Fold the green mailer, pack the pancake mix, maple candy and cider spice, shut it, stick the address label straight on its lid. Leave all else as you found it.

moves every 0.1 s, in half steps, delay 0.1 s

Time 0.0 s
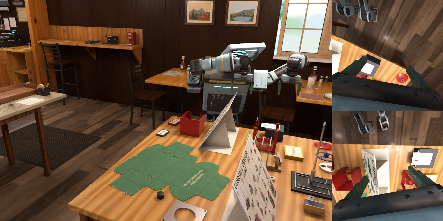C520 R628623671501600499599499484110e557586696 L711630683500600500599500484110e755583746

hold
R500494500e501508494 L500494500
R501478503e507518485 L500478500e509498494
R501462503e510514483 L502464501e513494489
R500458500e512502488 L502460501e511482490
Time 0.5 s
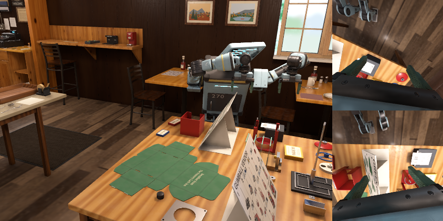C520 R628620672501600499599499484110e557588695 L711626683500600500599500484110e756582746

R501464498e510496492 L500462500e507474492
R501478498e509500494 L498476499e507482492
Re506508494 Le504494493
hold
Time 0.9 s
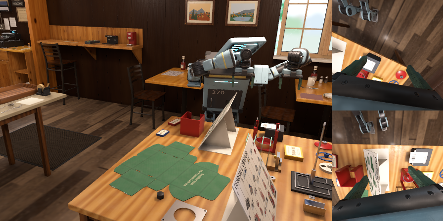C520 R628613671501600499599499483110e560588693 L711620683500600500599500484110e757578744

hold
hold
hold
R516492524512512472500e463492503 L462492482490504501500
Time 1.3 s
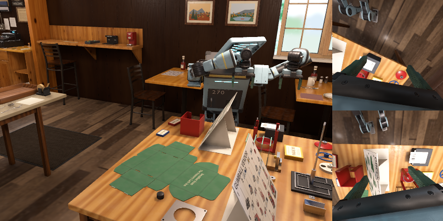C520 R628613671501600499599499483110e560589692 L711620683500600500599500484110e758578743

R534480549526524446500e430496504 L424486463481510500500
R534462560536534437500e426520499 L404482458477512500500
R534446560543538437500e433544494 L404482458476512502500
R531428556551538440500e439548496 L408484458476512502500
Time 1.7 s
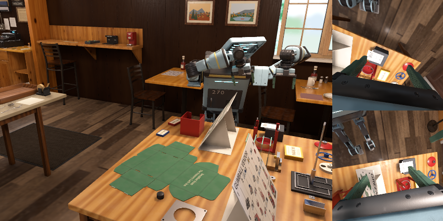C520 R634607681538591514588470462110e549589693 L696617676499599487597498478110e751569739

R525414551556540443500 L411484458476512502500
R516400540561542446500 L408482458476514502500
R505420522547530461500 L412482460477512503500e458472458
R500462507523512481500 L445490476485508502500e480492467
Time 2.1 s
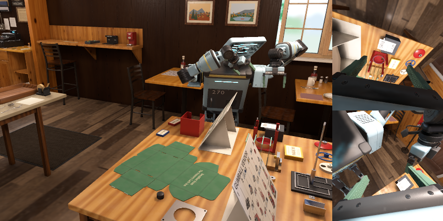C520 R639591690573563527560461430110e537599693 L679614668498596472595494470110e739556733

L483498490e497502486
hold
hold
hold
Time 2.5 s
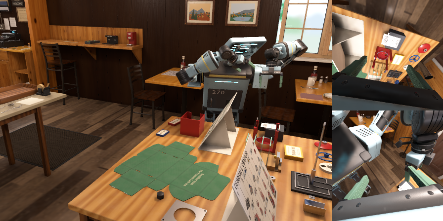C520 R639586691579554529553464423110e535601693 L672613665496594466594493468110e737555728

R500500500503500499500
R502498501505502499500 L500500500
R502494501509506496500
R502490501515508495500e488498504
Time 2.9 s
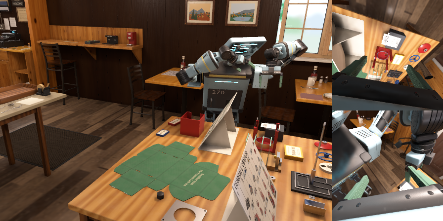C520 R639586691580552530552466422110e535601693 L672613665495594466594493468110e737556729

R504486500519510495500e484494507
R504482500525512494500e484494507
R504480498531514491500e482502506
R503474495535516489500e482502506
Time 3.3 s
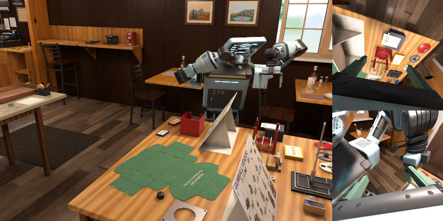C520 R640584691584545531545475414110e532601694 L672613665495594466594493467110e737556729

R502472492542518488500e475498510
R501470487548520487500e472502511
R500466481553524486500e472504511
R496460476557524483500e471500513
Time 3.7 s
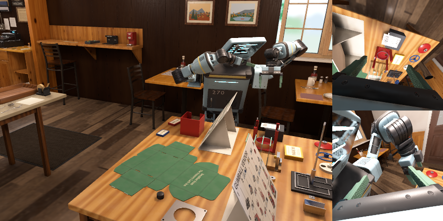C520 R640576689592525530529504405110e527601696 L672613665495594466594493467110e737556729

R493456470563524482500e470498515
R488452462565524481500e469498516
R485446456567526478500e472498516
R481442454568524473500e471496517
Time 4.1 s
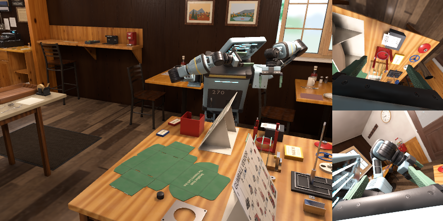C520 R639568683598503520517541410110e521600699 L672613665495594466594493467110e737556729

R476436450569524472500e473494517
R471438445570524470500e479490515
R464440443569522467500e478488517
R460448438572524466500
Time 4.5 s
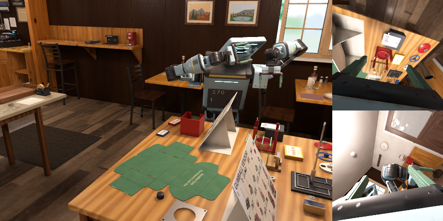C520 R633555672597477497517578439110e515599702 L672613665495594466594493467110e737556729

R455462435574524468500
R450476432574524468500
R444492431574526468500e480490518
R440510433575528469500e482490517
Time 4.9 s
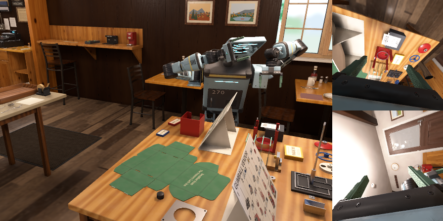C520 R622545657584464459535593489110e511595706 L672613665495594466594493467110e737555729

R436530435576530471500
R434544443575530473500
R434558455571530475500
R432570466570532477500
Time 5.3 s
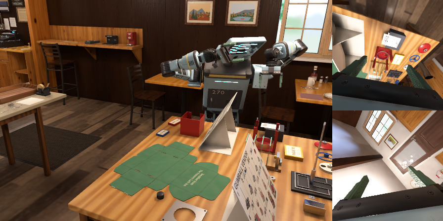C520 R608553644565480426557577529110e507593711 L672613665495594466594493467110e737556729

R432578477569534479500
R432584492567536482500
R433588506564534487500e488484521
R433586518560534490500e483484525
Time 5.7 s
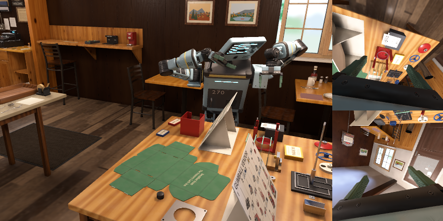C520 R593571640543514411577546544110e503591715 L672613665495594466594493467110e737556729

R434584528557534490500e489488519
R438582537553534494500e490490517
R441574546549532497500
R444566550547532500500
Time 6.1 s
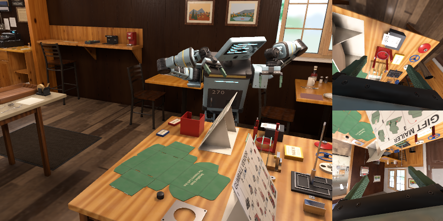C520 R579589647523548415590523537110e500589719 L672613665495594466594493467110e737555729

R447558552543530503500
R452552553538528502500
R456544553534526502500
R460536551531524503500
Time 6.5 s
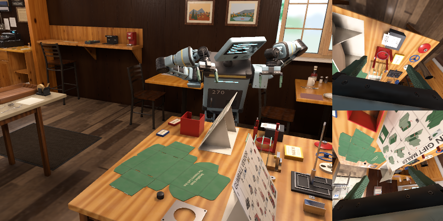C520 R568601659506572431597513522110e498588723 L672613665495594466594493467110e737555729

R465528546526520504500
R469522540521518504500
R475518534520516503500
R481514528515512502500
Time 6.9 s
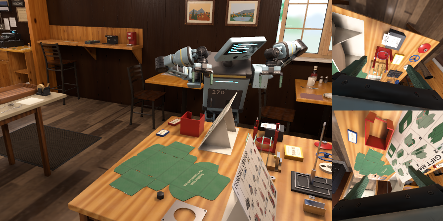C520 R561607669495583445599512510110e496587725 L672613665495594466594493467110e737555729

R486508519510508503500
R491504511506506501500
hold
R500500500500500500500
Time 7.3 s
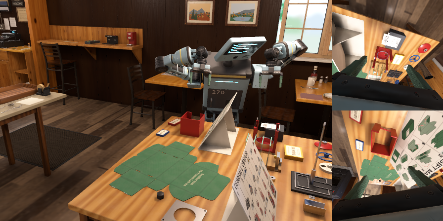C520 R558609672491587451599513505110e496587726 L672613665495594466594493467110e737555729

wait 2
B500499499
B499497496
B497493490
B495488483
